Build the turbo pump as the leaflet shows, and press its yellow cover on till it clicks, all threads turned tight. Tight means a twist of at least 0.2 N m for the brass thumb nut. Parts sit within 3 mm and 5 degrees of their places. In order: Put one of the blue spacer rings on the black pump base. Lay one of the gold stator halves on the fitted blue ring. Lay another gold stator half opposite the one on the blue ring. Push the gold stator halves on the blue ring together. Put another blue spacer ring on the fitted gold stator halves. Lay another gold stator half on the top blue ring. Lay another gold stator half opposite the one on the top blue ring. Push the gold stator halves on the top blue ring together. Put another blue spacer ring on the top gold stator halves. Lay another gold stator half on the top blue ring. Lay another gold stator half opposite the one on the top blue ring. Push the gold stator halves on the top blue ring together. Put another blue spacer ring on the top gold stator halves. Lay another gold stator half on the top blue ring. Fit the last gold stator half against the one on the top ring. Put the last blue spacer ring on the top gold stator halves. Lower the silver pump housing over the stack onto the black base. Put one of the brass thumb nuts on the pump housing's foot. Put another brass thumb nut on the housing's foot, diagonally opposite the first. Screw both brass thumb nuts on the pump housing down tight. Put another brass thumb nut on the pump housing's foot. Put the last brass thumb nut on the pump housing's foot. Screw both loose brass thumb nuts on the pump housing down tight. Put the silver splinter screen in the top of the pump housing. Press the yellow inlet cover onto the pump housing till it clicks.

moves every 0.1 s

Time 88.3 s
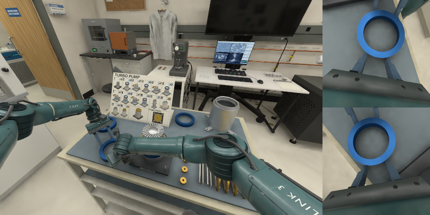C535 R451635334468589533572500569052e536565292 L428633358532589468428500430051e402552308 E511534

R494499507 L508501493
hold
R495496507 L509498493
R495492507 L509494493
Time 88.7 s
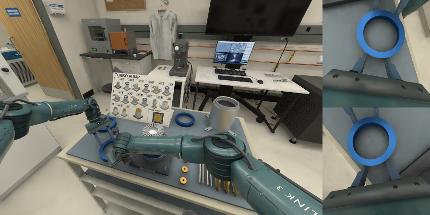C535 R451635334469590532572500569052e536564292 L428633357531590469429500430052e401551307 E511534

R495484506 L509488493
R495477506 L509482492
R495470506 L509475492
R496463506 L510468493
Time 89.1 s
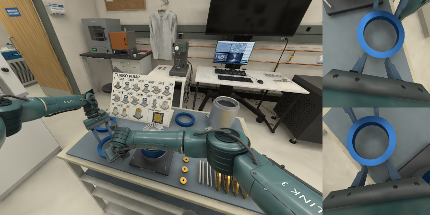C535 R451627334469590532572500569052e537560293 L428624357531590469428500430052e399547306 E511534

R498458506 L512463493
R499454505 L513459492
R502453505 L516457492
R506453505 L520457492
